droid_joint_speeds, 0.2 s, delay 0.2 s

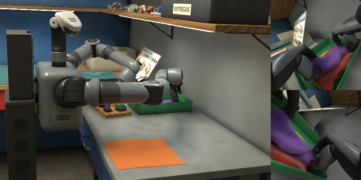R joints 85 27 -71 75 80 -38 -15, 694 145 60, 37 12 -92, 22 95 21, 34, tips 16 21 124, 26 72 125, 6 72 125, -13 40 67. L joints 95 69 -85 123 -126 100 -40, 530 173 54, 43 -2 -90, -45 -87 -19, 34, tips 17 -22 123, 26 -72 124, 6 -72 124, -13 -40 67. Torso joints 459. Base. Camera -149 -1466 549, 34 91 -24, 94 -34 5

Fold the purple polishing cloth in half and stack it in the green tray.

[0.03, 0.03, 0.03, 0.02, 0.03, -0.05, -0.01, 0.65, 0.000, 0.000, 0.000, 0.000, 0.000, 0.000, 0.000, 0.000, 0.000, 0.000, 0.000, 0.000, 0.04, -0.05, 0.03, -0.02, 0.04, 0.05, 0.00, 0.65, 0.000, 0.000, 0.000, 0.000, 0.000, 0.000, 0.000, 0.000, 0.000, 0.000, 0.000, 0.000, 0.000, 0.000, 0.000, 0.00]
